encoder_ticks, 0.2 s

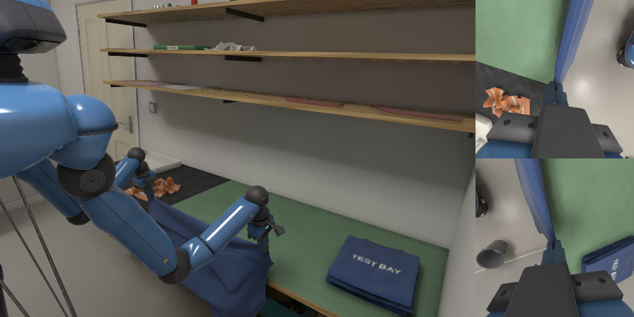R joints 17 26 97 5 -107 -105, 601 -358 141, 29 0 -96, 96 -1 29, 3. L joints 7 24 101 2 -108 -96, 602 273 142, 29 0 -96, -96 0 -29, 3. Torso joints 658. Base. Camera -224 -838 758, 77 57 -30, 61 -80 4
2245,2341,3156,2106,833,856,3,2129,2317,3199,2072,817,952,3,658,0,0,2048

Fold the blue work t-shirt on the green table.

2246,2342,3154,2107,833,855,0,2127,2318,3199,2071,816,952,0,658,25,-1,2048
